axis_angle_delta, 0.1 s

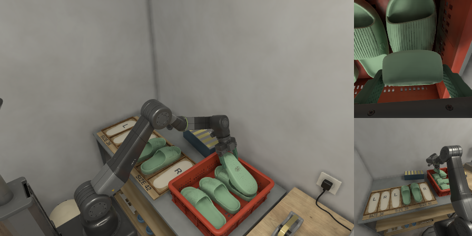R 720 -172 157, 0 -41 -91, 100 0 0, 85. Base. Camera -20 -688 1034, 51 65 -56, 78 -63 -3

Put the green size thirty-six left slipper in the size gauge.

position: 0.0 -1.9 3.3; rotation: -0.99 0.13 0.02 0.6; gripper: 8.2
base: 0.0 0.0 0.0
